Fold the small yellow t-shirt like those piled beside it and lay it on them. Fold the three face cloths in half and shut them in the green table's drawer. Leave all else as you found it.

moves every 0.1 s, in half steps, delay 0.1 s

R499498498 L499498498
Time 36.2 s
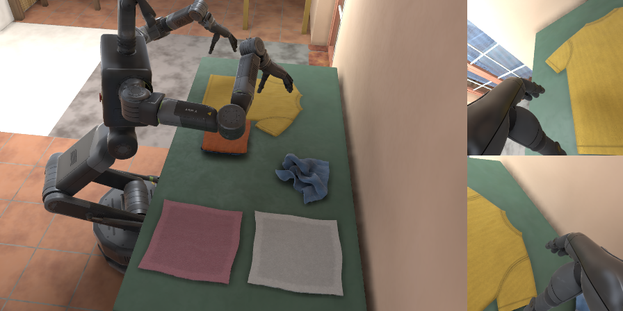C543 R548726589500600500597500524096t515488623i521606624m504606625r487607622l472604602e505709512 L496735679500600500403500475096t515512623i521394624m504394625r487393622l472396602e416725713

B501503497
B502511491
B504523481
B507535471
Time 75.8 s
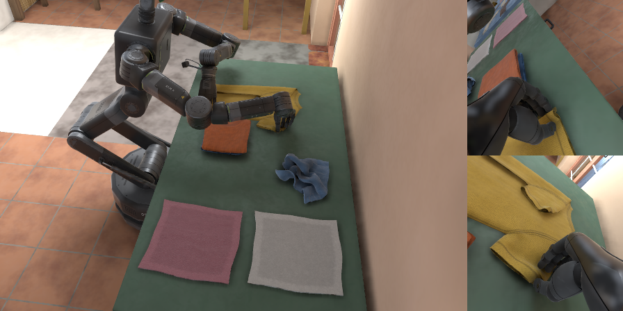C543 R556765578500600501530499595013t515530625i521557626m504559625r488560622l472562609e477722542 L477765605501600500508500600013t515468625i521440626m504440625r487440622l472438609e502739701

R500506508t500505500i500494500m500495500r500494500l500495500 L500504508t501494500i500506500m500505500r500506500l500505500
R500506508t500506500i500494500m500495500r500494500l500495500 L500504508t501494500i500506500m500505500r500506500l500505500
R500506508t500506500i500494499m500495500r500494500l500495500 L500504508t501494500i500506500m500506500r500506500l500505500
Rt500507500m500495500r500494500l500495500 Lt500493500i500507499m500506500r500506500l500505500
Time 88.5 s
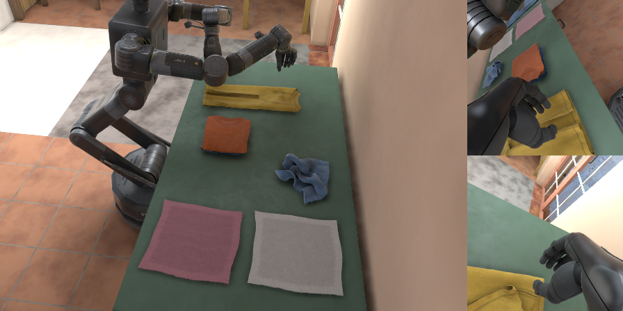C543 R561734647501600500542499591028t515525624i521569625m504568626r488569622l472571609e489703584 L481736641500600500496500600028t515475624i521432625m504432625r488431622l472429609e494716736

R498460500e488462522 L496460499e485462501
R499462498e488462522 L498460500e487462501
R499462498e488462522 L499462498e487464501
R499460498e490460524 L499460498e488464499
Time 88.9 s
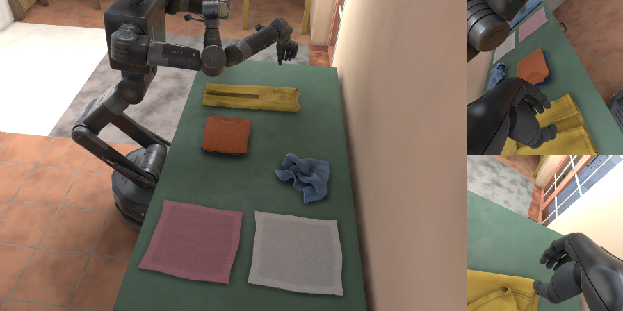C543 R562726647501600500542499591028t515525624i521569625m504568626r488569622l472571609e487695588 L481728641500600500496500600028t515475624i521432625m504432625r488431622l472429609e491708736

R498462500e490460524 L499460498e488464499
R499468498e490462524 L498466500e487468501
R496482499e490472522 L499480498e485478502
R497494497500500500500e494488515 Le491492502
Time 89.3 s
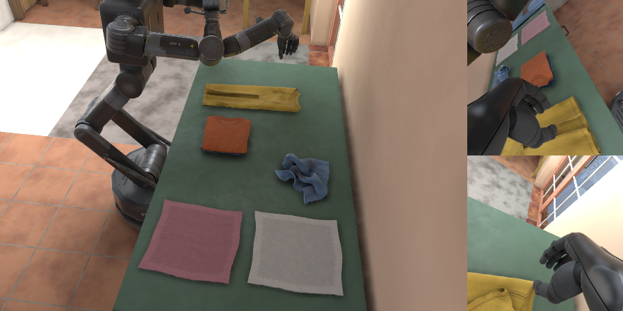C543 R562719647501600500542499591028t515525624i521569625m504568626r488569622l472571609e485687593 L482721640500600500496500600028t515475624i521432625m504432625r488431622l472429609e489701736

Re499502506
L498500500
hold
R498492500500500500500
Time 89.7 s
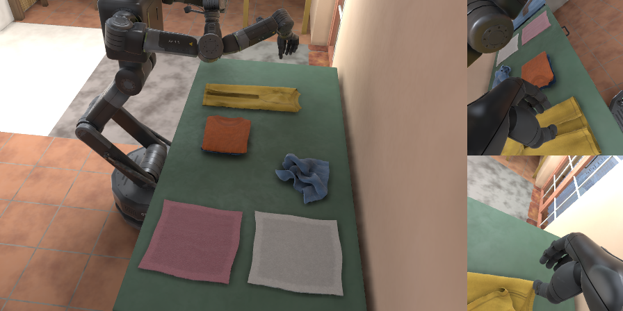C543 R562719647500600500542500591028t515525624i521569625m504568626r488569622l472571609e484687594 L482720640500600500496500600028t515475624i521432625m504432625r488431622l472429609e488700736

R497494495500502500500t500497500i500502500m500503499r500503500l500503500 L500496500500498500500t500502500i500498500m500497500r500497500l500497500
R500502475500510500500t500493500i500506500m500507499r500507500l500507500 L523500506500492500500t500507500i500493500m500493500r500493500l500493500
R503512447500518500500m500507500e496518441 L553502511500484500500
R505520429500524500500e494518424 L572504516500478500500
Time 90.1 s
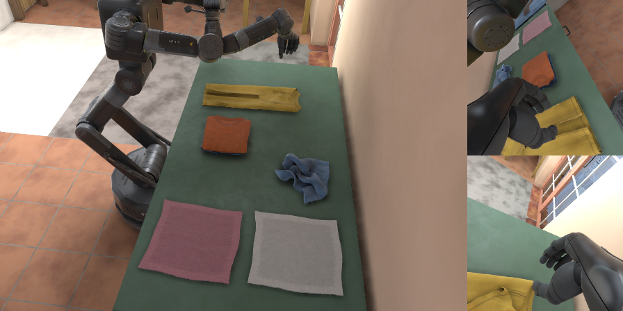C543 R562719644501600500546500589036t515521624i521572625m504573625r488573622l472575609e484688590 L485720641500600500492500600036t515479624i521428625m504427625r488427622l472425610e487700738

R504520427502526500500 L574502516500476500500
R503518431502526500500 L574502516500476500500
R503518431500524500500 L574504518500478498500
R505518429500524500500 L574504518500478498500
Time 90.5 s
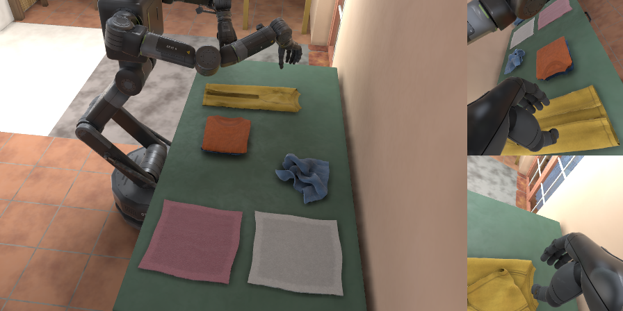C543 R563724630500600500561499579041t515519624i521575625m504576625r488575622l472578609e481693576 L501721645499600500476500597042t515482624i521425625m504425625r488424622l472422609e485699741

R505518431500524502500 L574504516500478498500
R507520448500522502500 L580512511500478500500
R509524471500516500500 L583520506500480500500
R512528486500514500500 L586528503500480500500
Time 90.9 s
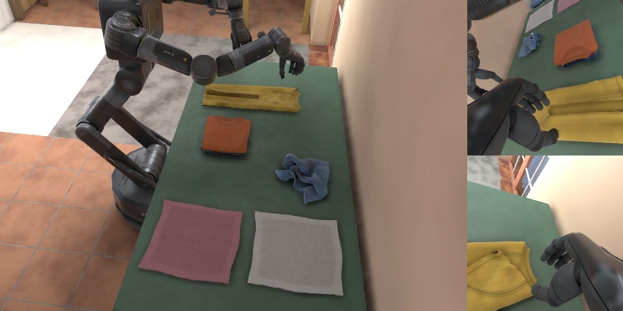C543 R565727618500600500572500570042t515519624i521575625m504576625r488575622l472578609e479696571 L514723648500600500463500593042t515482624i521425625m504425625r488424622l472422609e485699741

R513528489500514500500 L588530503500480498500
R513526489500514500500 L586530501500480498500
R512526486500514498500 L586530503500480498500
R510526486499514498500 L586528501500480498500
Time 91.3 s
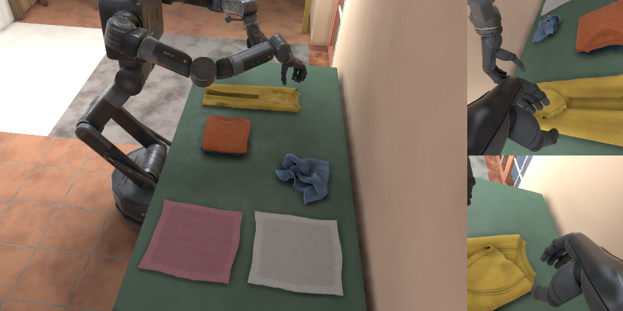C543 R568734615499600501579500561042t515519624i521575625m504576625r488575622l472578609e479699572 L535730649499600500449499586042t515482624i521425625m504425625r488424622l472422609e488701735

R510528486498514500500 L586530503500480498500
R512526486500514500500 L586530501500480498500
R513526489500512500500 L584530502500480498500
R510528492500510500500 L573532497500484498500
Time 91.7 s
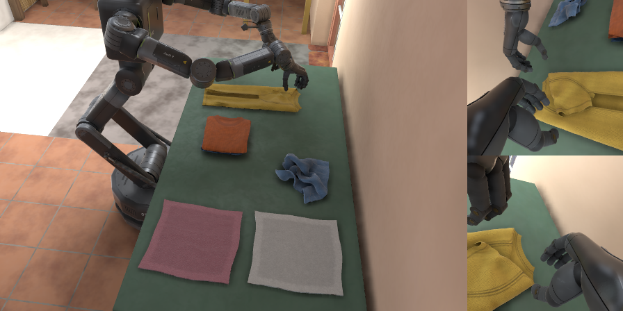C543 R571740613500600500585500553042t515519624i521575625m504576625r488575622l472578609e478700573 L553737649499600500438499578042t515482624i521425625m504425625r488424622l472422609e491702727

R507530496 L560536492500488498500
R504530499 L548538489500490498500
R504530499500502498500 L546538489500490498500
R506530499500504498500 L546540489500490498500
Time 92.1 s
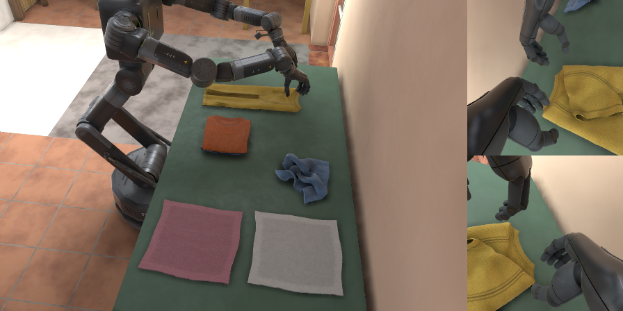C543 R573746612499600500586501550042t515519624i521575625m504576625r488575622l472578609e479701575 L564744648499600500432499573042t515482624i521425625m504425625r488424622l472422609e493703720

R506532499 L546540489499490498500
R506530501500502500500 L546540489499490498500
R504530499500502500500 L546538491500490498500
R502516500 L529524493
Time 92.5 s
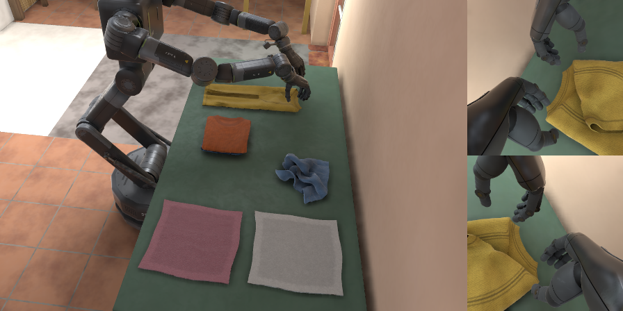C543 R575754612500600500587500549042t515519624i521575625m504576625r488575622l472578609e479702580 L575754646499600500426500567042t515482624i521425625m504425625r488424622l472422609e495703706

L511508497500496498500
hold
R496496501
L496498501500500500500
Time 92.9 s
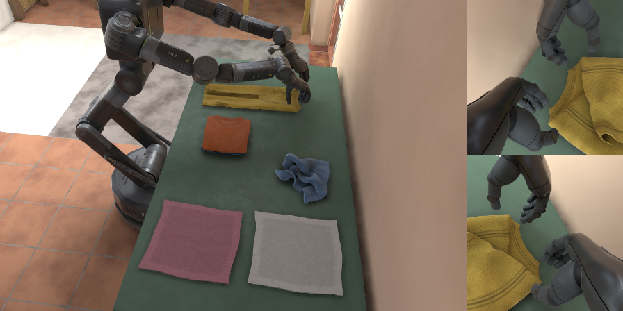C543 R575756612500600501588500548042t515519624i521575625m504576625r488575622l472578609e479702581 L578756645500600500424500565042t515482624i521425625m504425625r488424622l472422609e495703703

R496502501500502500500 L496502499
R496508501500504500500 L497508497500498500500
R496514501500506500500 L495512497500496500500
R496514501498508500500 L495514497500496500500
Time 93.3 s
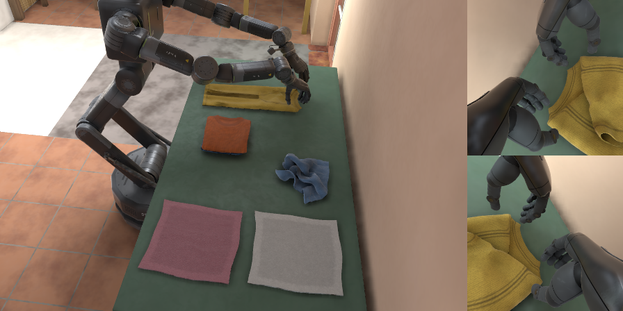C543 R575757612500600500588500547042t515519624i521575625m504576625r488575622l472578609e479703581 L578757645500600500424500565042t515482624i521425625m504425625r488424622l472422609e495703703

R496514501498508500500 L495514497500496500500
R493516502500508500500 L495514497500494500500
R494518501500508500500 L495514497
R494516501500508500500 L495514497498496500500
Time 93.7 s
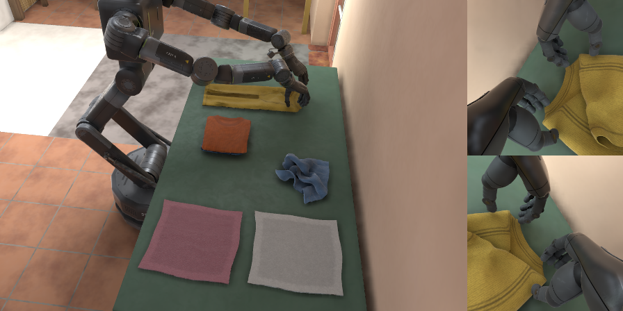C543 R575760612500600500591500542042t515519624i521575625m504576625r488575622l472578609e479704582 L578761645499600500422499562042t515482624i521425625m504425625r488424622l472422609e494705702

R496512501500506498500 L497512497498496500500
hold
hold
hold
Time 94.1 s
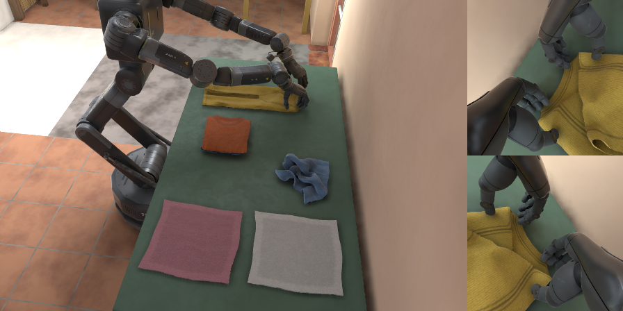C543 R574763613500600500592500538042t515519624i521575625m504576625r488575622l472578609e478706582 L577763644500600499420500561042t515482624i521425625m504425625r488424622l472422609e494706702

hold
hold
L498496501
Le503494503
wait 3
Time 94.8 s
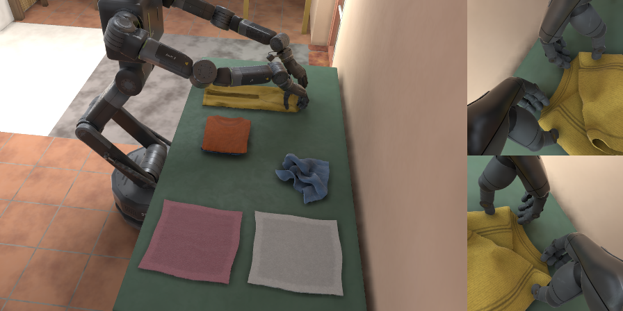C543 R574763613500600500592500539042t515519624i521575625m504576625r488575622l472578609e478706581 L577763644500600499420500561042t515482624i521425625m504425625r488424622l472422609e494705702

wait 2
R496500499 L496498499
R496502499 L496502499
R496504501 L496504499
R498504501 L498506501
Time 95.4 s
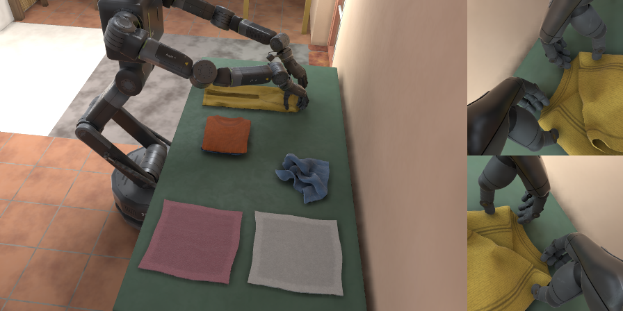C543 R574764613500600500592500539042t515519624i521575625m504576625r488575622l472578609e478706582 L577763644500600499420500561042t515482624i521425625m504425625r488424622l472422609e494705702

R498504500 L498504500
R496504499 L498504500
R496504499 L496504499
R496506499 L498506501
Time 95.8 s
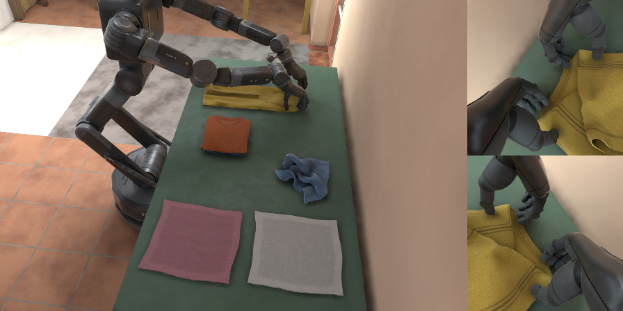C543 R574765613500600500592500539042t515518624i521575625m504576625r488575622l472578609e478706582 L577765644500600499420500561042t515482624i521425625m504425625r488424622l472422609e494706701

hold
hold
hold
Rt500504500i500497500m500496500r500495500l500496500 L496506501t501496500i500504500m500504500r500504500l500503500
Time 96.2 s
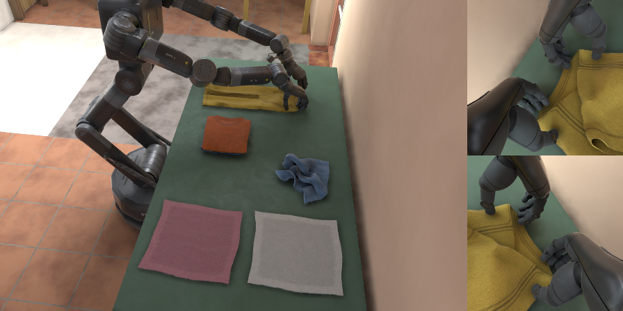C543 R574765613500600500592500539042t515518624i521575625m504576625r488575622l472578609e478706583 L577765644499600499420500561042t514482624i521425625m504425625r488424622l472422609e494706701

R495506497t500505500i500496500m500495500r500494500l500495500 L495506503t501495500i500505500m500505500r500505500l500504500
R493506496i500496500m500495500r500494500l500495500 L493506504i500505500m500505500r500505500l500504500
R491506496t501505500i500496500m500495500r500494500l500495500 L492506506t501496500i500505500m500505500r500505500l500504500
R491506496i500496500m500495500r500494500l500495500 L492506506t500496500i500505500m500505500r500505500l500505500
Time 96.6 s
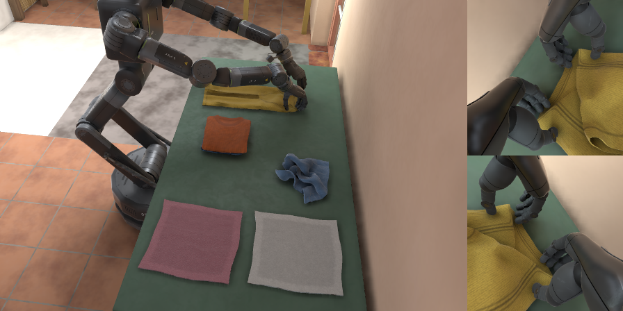C543 R574765613500600500592500539035t515521624i521571625m504571625r488569622l472573609e478706582 L577765644500600500420500561034t515479624i521430625m504430625r488429622l472426609e494706702

R491506496t501504500i500496500m500495500r500494500l500495500 L493506504i500505500m500505500r500505500l500505500
R491506496i500496500m500495500r500494500l500495500 L493506504t500497501i500505500m500506500r500505500l500505500
R491506496t500503500i500496500m500495500r500494500l500495500 L492506506t500497501i500505500m500506500r500505500l500505500
R491506496t500503500i500496500m500495500r500494500l500495500 L492508508t501496500i500505500m500506500r500505500l500506500
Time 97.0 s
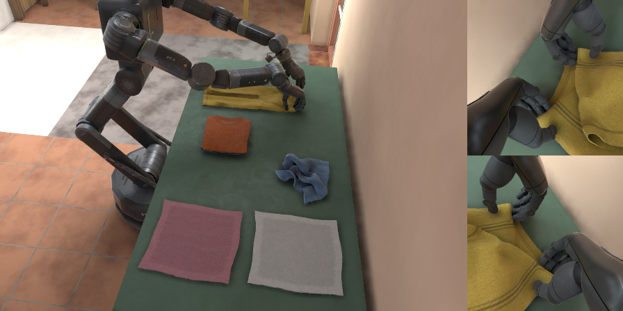C543 R573765612500600500592500539025t515526624i521566625m504564625r488562622l472566609e477708580 L576765645500600499420500561024t514475624i521436626m504436626r488436622l472432609e494707704

R491506496t500503501i500495500m500495500r500494499l500495500 L492508508t501495500i500506500m500506500r500505500l500506500
R491506496t500503501i500495500m500495500r500494499l500495500 L490508506t500495500i500506500m500506500r500505500l500506500
R491506496t500503501i500495500m500495500r500494500l500495500 L490506506t500496500i500506499m500506499r500505500l501506500
R489508495t501504500i500495500m500494500r500495500l501494500 L492506506t500496500i500507499m500507499r500505500l501506500
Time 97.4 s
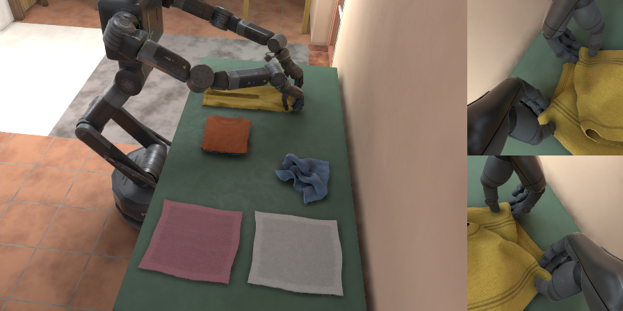C543 R571765612500600500592500539013t514531624i521560625m504558626r487554622l472559609e475710578 L575765646500600499420500561010t515468624i521443626m504444626r488443622l472441610e493708706

R489508493t501505500i500495500m500494499r500495500l501494500 L492508506t500495500i500506500m500507499r500505500l500506500
Rt501505500i500495500m500494499r500494500l500494500 L492508506t500496500i500505500r500506500l500506500
R493506496t500504500i500495500m500494499l500495500 Lt500495500i500506499m500506499r500506500l500506500
Rt500504500i500494500m500495500l500495500 Lt500495500i500507498m501506499r500506500
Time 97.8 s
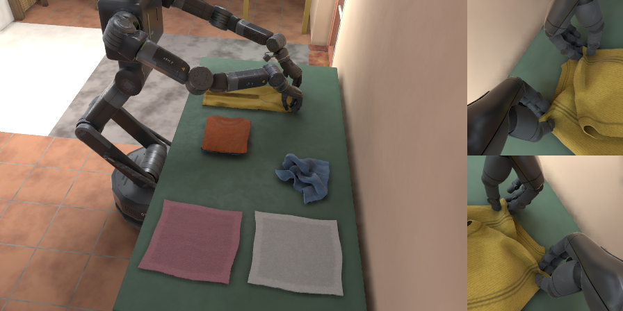C543 R570765611500600500592499539004t515535624i521555626m504553626r487548622l472553609e475711576 L574765646500600499420500561002t515465624i521447626m503448626r488448622l472447610e493708707

Rt500505500i500494499m500494499 Lt500495500
R497508497t500506500i500493498m500494499 Lt501486495i499509497m501506497
R497508497t500505499i500496499m500497499 L495508503502500500500t503468486i497518493m501511494
Rt503524490i499486494m501491495 Lt506455473i496526486m501516491
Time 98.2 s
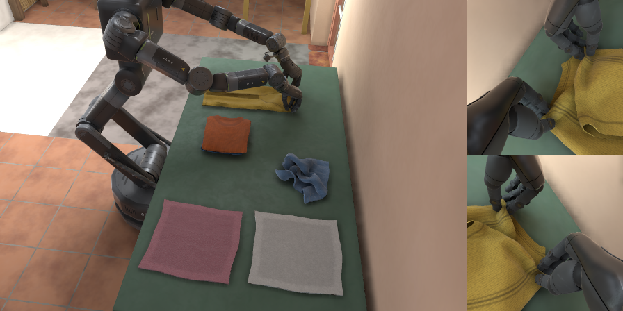C543 R570765611501600500592499539000t515536625i521551626m504551627r487546622l472549609e475711576 L574765646500600499420500561000t515463625i522449626m504449627r488453622l472450610e493708708

Rt505540479i497477489m501486492 L497506503t506455472i496527486m502517491
Rt507547471i495473486m501483491 Lt507455472i495526486
Ri494475486 Lt507455472m501517490
hold
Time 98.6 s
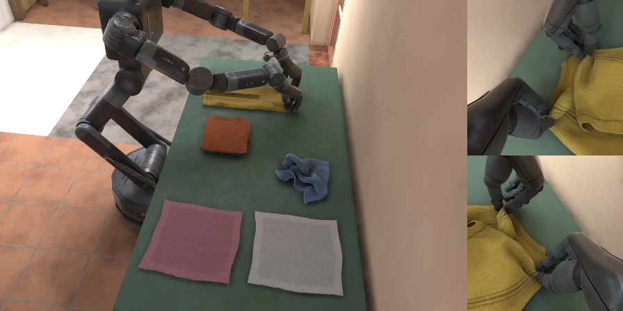C543 R570765611501600500592499539000t514539624i522549625m505549626r487546622l472549609e475711576 L574765646500600500421500561000t515461624i522449626m503450627r488453622l472451610e493708708

Ri496474486m501485491 L497506503i496528485
R491496496t508546472i496473485m501484491 L491496504
R484482496498500501500 L484482504
R480470497 L481470503
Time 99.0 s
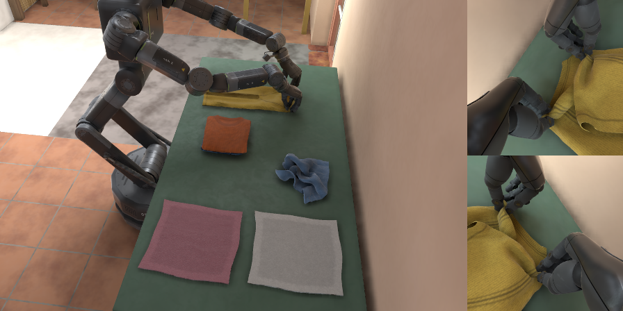C543 R569764611500600500592500539000t513540624i521549625m503549626r487546622l472549609e474711576 L573764647500600500421500561000t515461624i522449626m504450627r488453622l472451610e493708708

R479460501 L479462503
R471454501 L470456503500498498500
R462450503500500498500 L462452505
R456450502 L455450506499500498500
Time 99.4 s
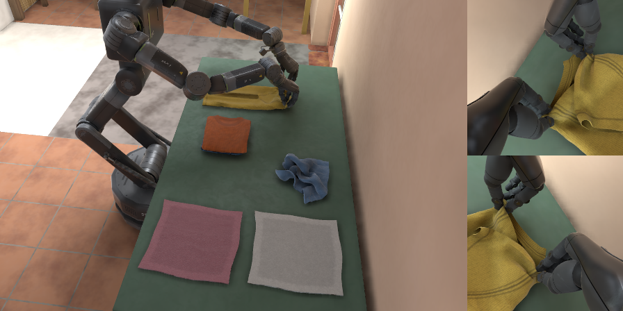C543 R564756612500600499592500539000t513540624i521549625m504550626r487546622l472549609e471713568 L567756647501600500420501560000t515461624i522449626m504450627r488453622l472451610e492707717

R456450502502500499500 L456448504
R456448502503500497500 L454448503499500498500
R456448504 L454448503499500498500
R452450505501500496500 L452452505497500497500
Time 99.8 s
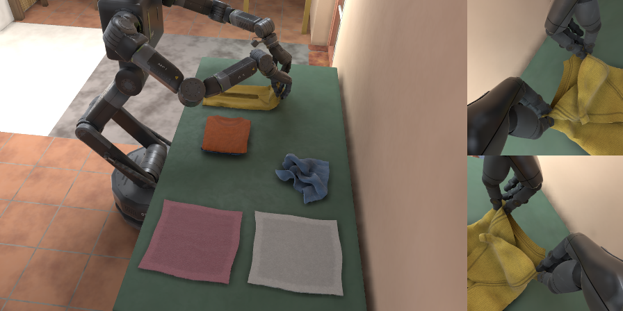C543 R555746612503600501592497539000t513540624i521549625m504550626r487546622l472549609e467714560 L558746648503600499420503560000t515461624i522449626m504450627r488453622l472451610e490707725

R448454504 L449454506e491488537
R446456503503500497500 L445456505497500497500
R448454504503500497500 L445454505497500497500
R446456503503500497500 L445456505497500497500
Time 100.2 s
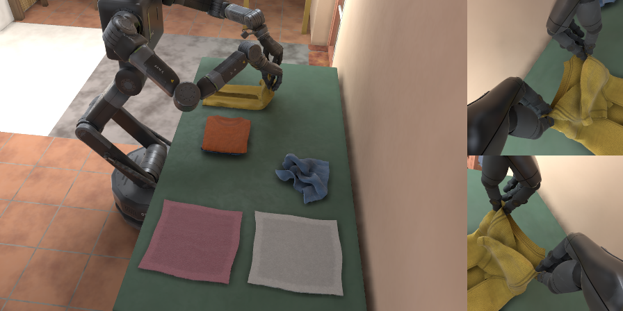C543 R545736613506600502592494539000t513540624i521549625m504550626r487546622l472549609e463715554 L548736649506600496420507560000t515461624i522449626m504450627r488453622l472451610e487705733

R445458505501500496500 L445456505499500498500
R448464504501500496500e484496473 L445466505497500497500
R448474504503498495500 L448476504497502495500
R448482504503498495500 L448484504495504495500
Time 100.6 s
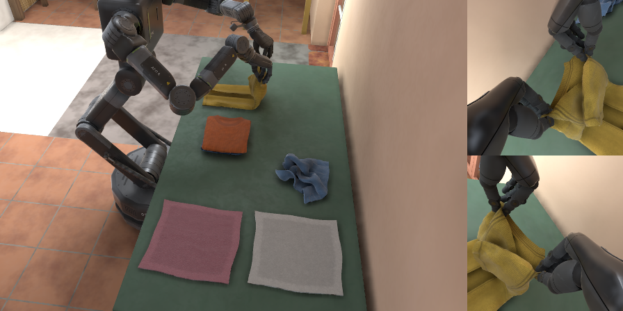C543 R535729614509600503592490539000t513540624i521549625m504550626r487546622l472549609e460715549 L538730650508599494421510560000t515461624i522449626m504450627r488453622l472451610e485704738

R448486504503498495500 L448486504495504495500
R464488504501498496500 L462488503
R483494502500498498500
L496498501500500500500
